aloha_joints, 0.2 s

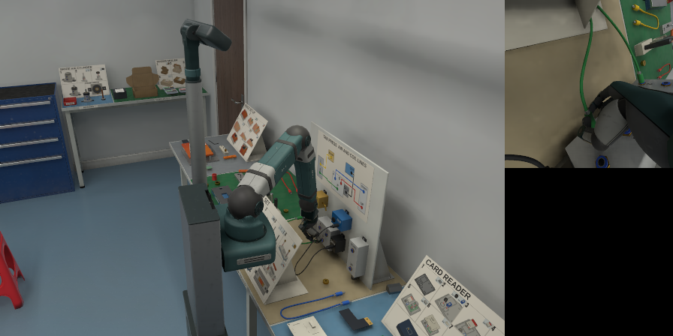R joints -39 63 103 -6 -74, 468 291 899, 46 -38 -81, -16 86 -49, 2, tips 18 35 106, 19 58 107, 6 46 63. Torso joints 859. Base. Camera -252 -1176 2063, 25 86 -44, 96 -27 0
[-0.675, 1.102, 1.794, -0.105, -1.299, 0.02, 0.018, 0.035, 0.106, 0.019, 0.058, 0.107, 0.006, 0.046, 0.063, 0.859, 0.000, 0.000, 0.000]

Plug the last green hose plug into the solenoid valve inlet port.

[-0.670, 1.105, 1.774, -0.089, -1.295, 0.00, 0.020, 0.055, 0.094, 0.023, 0.037, 0.091, 0.006, 0.046, 0.063, 0.859, 0.000, 0.000, -0.001]
